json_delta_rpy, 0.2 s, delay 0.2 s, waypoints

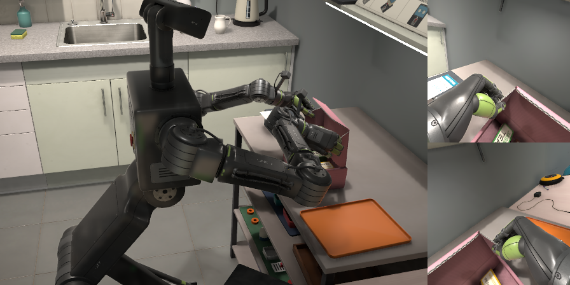R 565 0 186, 71 40 -58, 51 -86 3, 0, tips 16 38 124, 20 52 126, 4 51 125, -13 58 121, -27 49 109. L 582 223 180, 66 -48 -58, -61 -80 -2, 0, tips 17 -39 124, 21 -54 125, 5 -51 124, -12 -54 121, -27 -50 109. Base. Camera -119 -1146 897, 21 85 -49, 97 -23 2

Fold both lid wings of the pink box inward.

{"right": {"position": {"x": -22.9, "y": 20.4, "z": -18.8}, "rotation": {"roll": -0.7, "pitch": -9.5, "yaw": 0.4}, "thumb": {"thumb_x": 0.7, "thumb_y": 12.6, "thumb_z": -4.6}, "index": {"index_x": -0.2, "index_y": -10.5, "index_z": -3.9}, "middle": {"middle_x": 0.7, "middle_y": -2.3, "middle_z": -1.2}, "ring": {"ring_x": 0.0, "ring_y": -0.2, "ring_z": -0.1}, "little": {"little_x": -0.1, "little_y": 0.2, "little_z": 0.0}}, "left": {"position": {"x": -25.6, "y": -19.6, "z": -20.4}, "rotation": {"roll": -0.2, "pitch": -9.4, "yaw": -0.5}, "grip": 0.01, "thumb": {"thumb_x": -2.6, "thumb_y": -10.7, "thumb_z": -3.6}, "index": {"index_x": -0.7, "index_y": 9.5, "index_z": -3.4}, "middle": {"middle_x": -0.4, "middle_y": 1.2, "middle_z": -0.8}, "ring": {"ring_x": -0.3, "ring_y": 0.3, "ring_z": -0.2}, "little": {"little_x": -0.1, "little_y": 0.1, "little_z": 0.0}}, "base": {"forward": 0.0, "left": -0.1, "turn_left": 0.0}}
